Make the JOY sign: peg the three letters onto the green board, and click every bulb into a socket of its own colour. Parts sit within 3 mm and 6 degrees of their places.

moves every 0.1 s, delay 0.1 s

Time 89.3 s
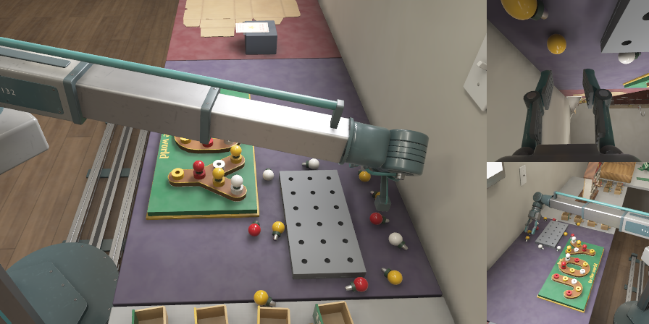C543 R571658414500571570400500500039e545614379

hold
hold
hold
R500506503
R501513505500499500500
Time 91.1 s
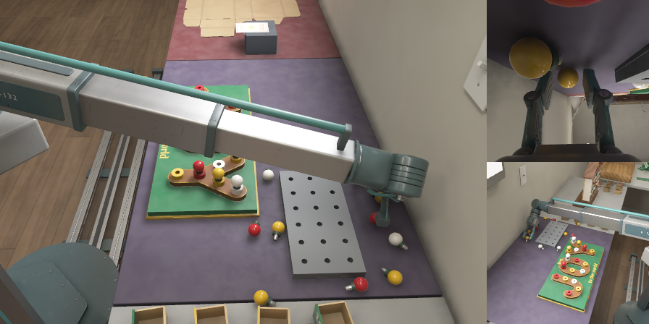C543 R572668417500571571400500500027e548624381

hold
hold
hold
hold
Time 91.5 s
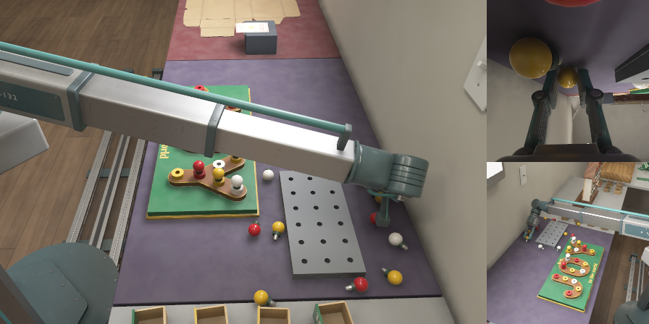C543 R572668417500571571400500500024e548624381

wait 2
R500491500
R499482501499500500500
R493472504496500498500
R486467508492499496500
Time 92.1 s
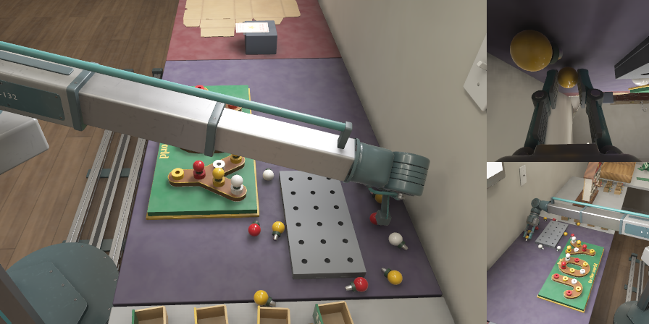C543 R572665417500571570400500500024e547620382

R473465514487499495500
R461467519484499494500
R452471524482499493500
R448476526481498492500
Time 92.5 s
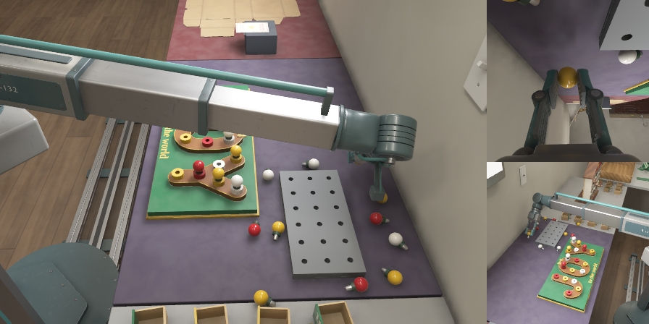C543 R562653422504581559400506498024e532604394

R446480527480498493500
R446483528480498493500
R445485528481498494500
R445487528481498494500
